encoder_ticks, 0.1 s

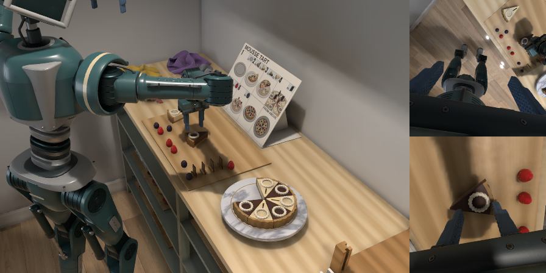R joints 85 67 -105 111 -99 74 -8, 400 -316 86, -1 -1 -100, -81 59 0, 50. L joints 150 5 -110 75 -30 98 -117, 352 -18 520, 0 0 -100, 0 -100 0, 110. Torso joints 487. Base. Camera -751 -914 928, 74 36 -57, 43 -90 0
3015,2808,858,3312,920,2885,1961,50,3760,2110,801,2903,1709,3162,716,110,487,0,0,2048

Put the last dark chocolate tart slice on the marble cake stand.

3001,2801,853,3307,910,2872,1963,50,3760,2110,801,2902,1709,3163,716,110,487,0,0,2048
